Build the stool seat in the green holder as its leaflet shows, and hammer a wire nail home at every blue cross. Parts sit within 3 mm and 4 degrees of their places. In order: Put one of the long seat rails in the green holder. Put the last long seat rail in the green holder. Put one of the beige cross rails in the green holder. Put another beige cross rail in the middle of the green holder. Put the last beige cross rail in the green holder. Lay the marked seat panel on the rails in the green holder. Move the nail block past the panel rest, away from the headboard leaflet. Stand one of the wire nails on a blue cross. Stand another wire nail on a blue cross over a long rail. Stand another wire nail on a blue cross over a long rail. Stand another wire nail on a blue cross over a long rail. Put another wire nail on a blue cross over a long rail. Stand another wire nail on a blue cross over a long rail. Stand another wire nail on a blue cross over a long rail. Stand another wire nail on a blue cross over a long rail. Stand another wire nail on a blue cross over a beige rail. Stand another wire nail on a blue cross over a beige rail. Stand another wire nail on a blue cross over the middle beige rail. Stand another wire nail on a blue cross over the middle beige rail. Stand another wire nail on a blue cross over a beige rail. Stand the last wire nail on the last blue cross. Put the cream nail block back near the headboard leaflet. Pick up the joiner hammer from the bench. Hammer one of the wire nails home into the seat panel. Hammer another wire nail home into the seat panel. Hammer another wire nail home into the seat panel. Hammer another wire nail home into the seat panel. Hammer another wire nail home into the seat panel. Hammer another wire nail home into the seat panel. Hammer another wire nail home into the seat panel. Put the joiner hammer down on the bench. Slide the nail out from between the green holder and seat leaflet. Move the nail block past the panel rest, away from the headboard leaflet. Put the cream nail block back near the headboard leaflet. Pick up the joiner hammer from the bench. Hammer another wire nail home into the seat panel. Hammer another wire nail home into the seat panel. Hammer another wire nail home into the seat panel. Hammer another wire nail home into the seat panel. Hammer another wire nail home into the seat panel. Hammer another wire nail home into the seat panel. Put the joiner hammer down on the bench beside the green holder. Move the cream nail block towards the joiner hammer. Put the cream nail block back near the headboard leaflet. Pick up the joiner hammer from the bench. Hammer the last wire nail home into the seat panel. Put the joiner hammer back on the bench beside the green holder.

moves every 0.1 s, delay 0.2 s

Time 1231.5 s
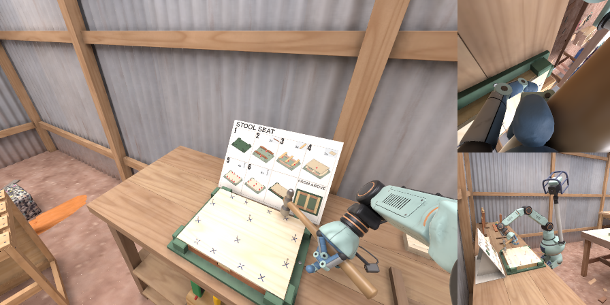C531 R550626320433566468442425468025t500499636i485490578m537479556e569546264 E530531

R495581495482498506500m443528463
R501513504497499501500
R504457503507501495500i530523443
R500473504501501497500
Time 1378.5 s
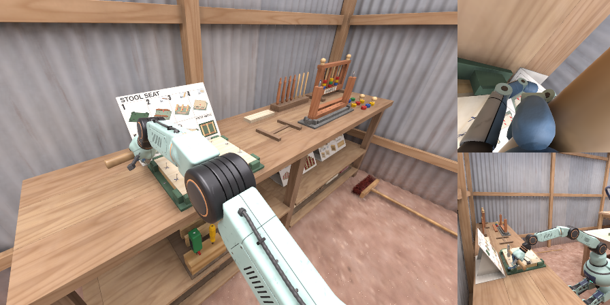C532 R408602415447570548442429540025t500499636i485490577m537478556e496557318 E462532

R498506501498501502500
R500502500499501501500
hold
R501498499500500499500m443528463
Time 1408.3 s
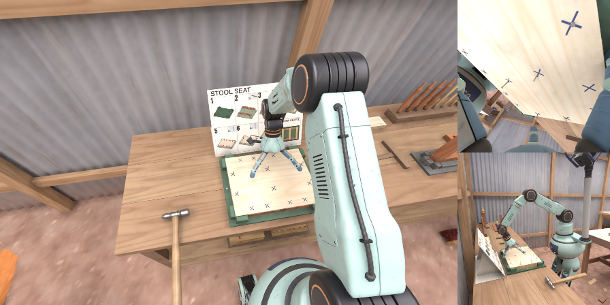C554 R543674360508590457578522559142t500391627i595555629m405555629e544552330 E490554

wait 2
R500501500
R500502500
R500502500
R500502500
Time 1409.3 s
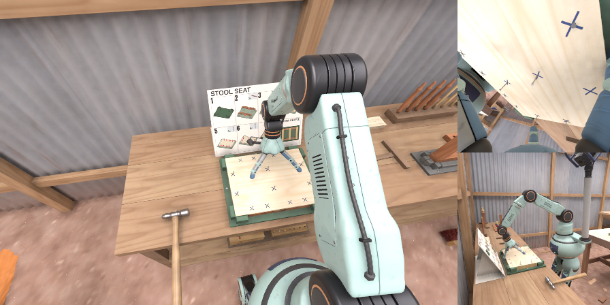C554 R543675359508590457578522559142t500391627i595555629m405555629e544553330 E490554

Ri501501500
R500500500i501501499
hold
Ri500500499
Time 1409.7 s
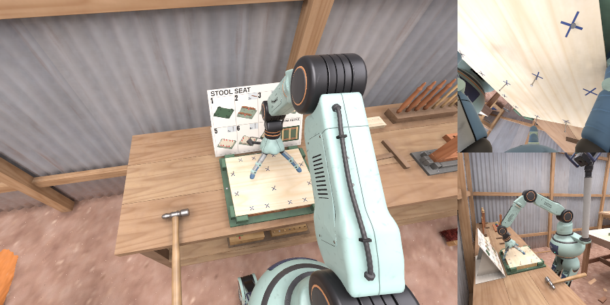C554 R543676360508590457578522559142t500391627i597556627m405555629e544553331 E490554

hold
Ri500500499
Ri500500499
R500500499i500500498
R500497500497500500500i500500498
R500494502495500499500i500500497
R500493504493500499500i500500496
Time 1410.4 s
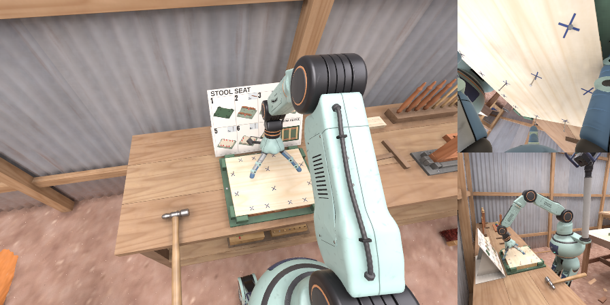C554 R543675360508590457578521559142t500391627i598557627m405555629e544553330 E490554

R499492504492500499500i502501494
R499493504492500499500i504503491
R499493505491500498500i504502494
R499493505490500498500i502501497
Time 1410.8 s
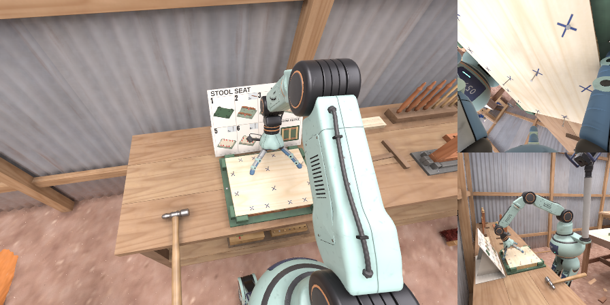C554 R543672361509586449578526557142t500391627i596556628m405555629e543556332 E490554

R499493504490500498500i501500499
R500493504490500498500
R500494504491500499500i502501498
R500495503493500499500
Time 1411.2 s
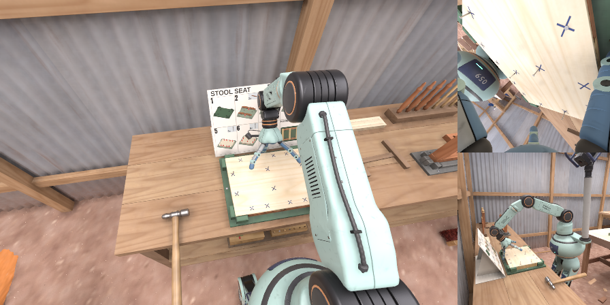C554 R542669363511578438579531553142t500391627i596556629m405555629e543564335 E490554

R500497501495500499500
R500500500496500499500i500500499
R500503500
R500502500i498499501
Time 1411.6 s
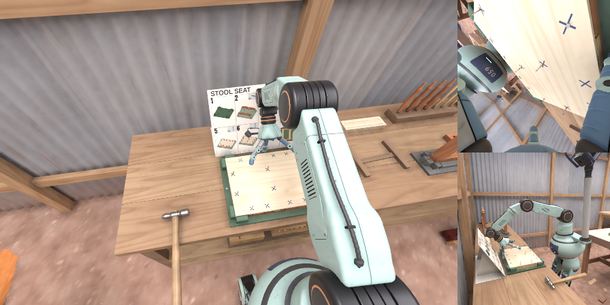C554 R542666364512570430579535549142t500391627i598556627m405555629e542571338 E490554

hold
hold
hold
hold
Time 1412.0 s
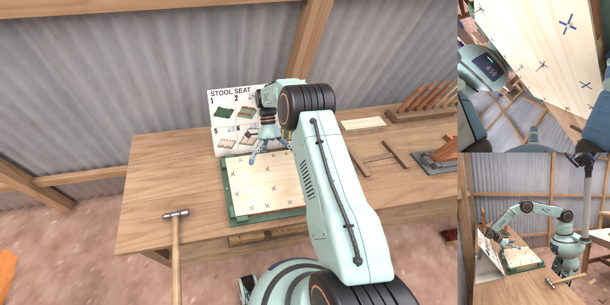C554 R542667364513569429580536549142t500391627i595555629m405555629e542573338 E490554

R498500499
R495500498
R494500499500500500500
R494500500501500500500
R494500501
R494501502501500501500
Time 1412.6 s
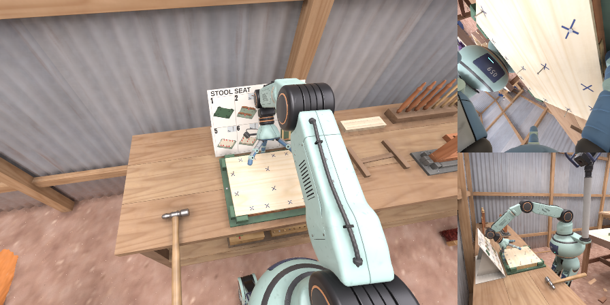C554 R541667363513569429580536549142t500391627i595555629m405555629e541573338 E490554

R494501502502500501500
R494501501
R494501501501500500500
R495501501501500500500
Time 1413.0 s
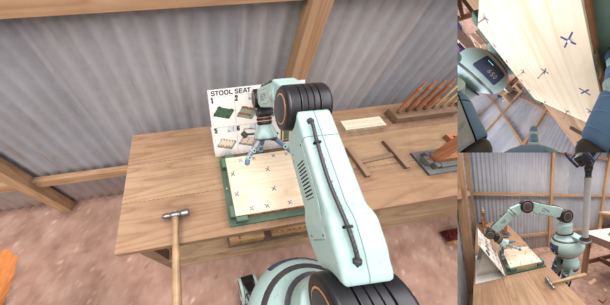C554 R538667364512571431579535550142t500391627i595555629m405555629e540572337 E490554

R495501501502500500500
R494501501502500501500
R494502502502500501500
R495502502502500500500
